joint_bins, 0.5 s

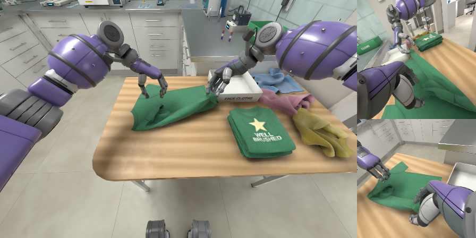R joints 121 44 -91 74 121 -71 21, 560 -138 902, -59 44 -67, 81 36 -47, 32, tips 15 23 124, 21 70 125, 4 70 125, -12 71 122. L joints 101 30 -53 71 97 -88 -43, 568 99 884, -19 -2 -98, -15 99 1, 43, tips 15 -18 124, 21 -76 126, 4 -76 126, -13 -76 122. Torso joints 332. Base. Head 0 52. Camera 188 0 1206, 62 0 -78, 0 -100 0

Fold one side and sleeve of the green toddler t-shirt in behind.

128 128 128 128 128 128 128 85 128 128 128 128 128 128 129 128 128 128 128 128 126 123 128 133 125 126 91 116 128 129 128 128 128 128 128 128 128 128 128 128 128 128 128 128 128 128
